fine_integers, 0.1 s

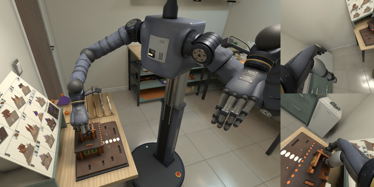R 529 -51 160, 0 3 -100, 41 91 3, 14, tips 15 32 124, 23 61 126, 6 61 125, -10 42 57, -22 41 52. L 288 426 447, 0 0 -100, -100 0 0, 96, tips 15 12 123, 21 -106 124, 4 -106 125, -13 -107 122, -28 -104 102. Base. Camera 720 514 731, -58 -61 -54, -73 68 3
52935,-5108,15979,-6544,-30603,-503,1443,1472,3180,12446,2348,6113,12560,615,6132,12500,-964,4217,5660,-2183,4107,5167,28818,42617,44748,22204,-22208,0,9600,1503,1198,12309,2111,-10566,12424,400,-10620,12530,-1256,-10691,12154,-2816,-10437,10222,0,0,0

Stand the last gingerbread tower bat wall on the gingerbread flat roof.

52224,-6221,18866,-7212,-30458,-504,2215,1477,2819,12443,2347,6543,12560,608,6556,12500,-964,4017,6360,-2083,3907,5667,28789,42600,44764,22204,-22215,0,9600,1503,1198,12309,2111,-10566,12424,400,-10620,12530,-1256,-10690,12154,-2816,-10437,10222,0,-6,-3
